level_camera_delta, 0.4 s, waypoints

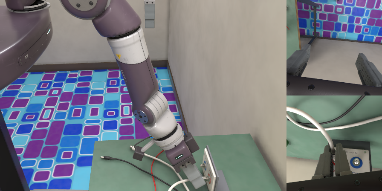R 124 551 458, 51 83 -21, -6 28 96, 11. L 17 291 881, 0 100 0, 2 0 100, 94. Base. Camera 1410, -1 55 83, 100 1 0

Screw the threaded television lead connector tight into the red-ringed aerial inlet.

R503499500523500501497 L501500501500500500500 B500500500
